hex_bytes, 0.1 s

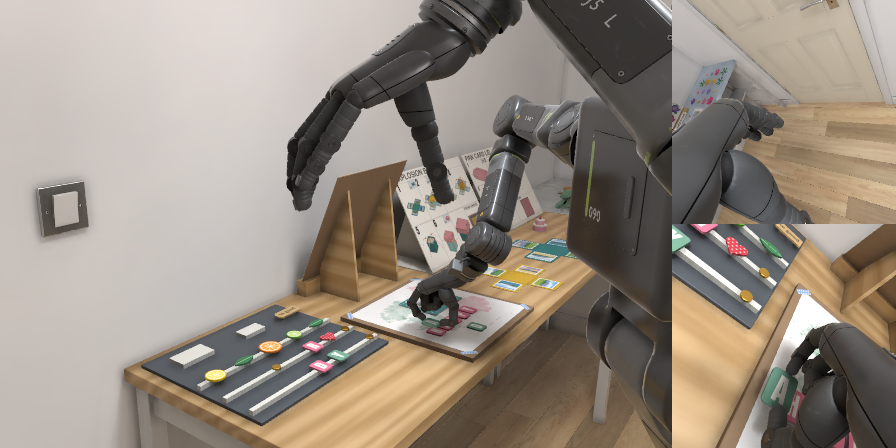R 206 561 1232, 0 100 0, -80 0 60, 21, tips 17 22 107, 17 70 108, 6 45 62, -10 42 56, -22 42 51. L 32 114 516, 0 100 0, 100 0 5, 96, tips 15 12 123, 21 -106 124, 4 -106 125, -13 -107 122, -28 -104 102. Base. Camera 609, 0 27 96, 100 0 0

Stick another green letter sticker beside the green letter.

6D27A5806800800800F0D8008008008008008008008008008008008008008008008018067FE800800800000800800800800800800800800800800800800800800800800800800
